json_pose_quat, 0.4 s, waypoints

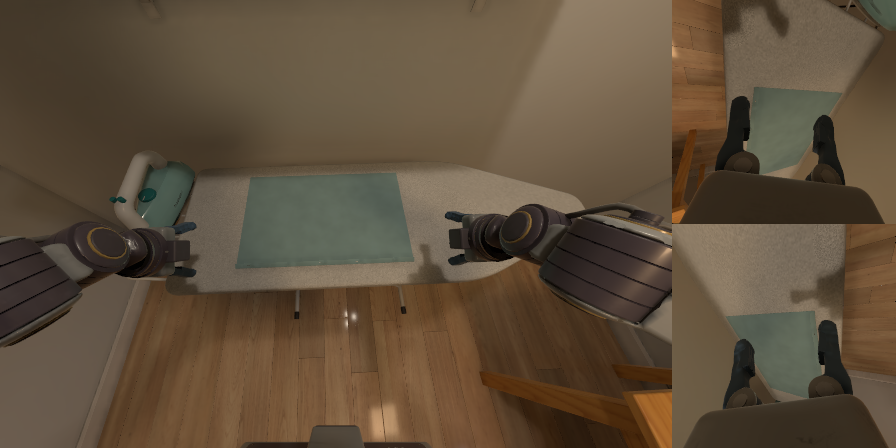R 394 -229 271, 39 2 -92, -92 -4 -39, 72. L 371 279 271, 39 2 -92, 92 4 39, 72. Base. Head 0 63. Camera 223 0 667, 45 0 -89, 0 -100 0
{"right": {"position": [0.394, -0.229, 0.271], "rotation": [0.145, -0.708, 0.677, -0.136], "gripper": 0.072}, "left": {"position": [0.371, 0.279, 0.271], "rotation": [0.138, 0.678, 0.708, 0.144], "gripper": 0.072}, "base": [0.000, 0.000, 0.000], "head": [0.000, 1.100]}

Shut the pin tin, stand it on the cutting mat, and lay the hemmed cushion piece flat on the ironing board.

{"done": true}
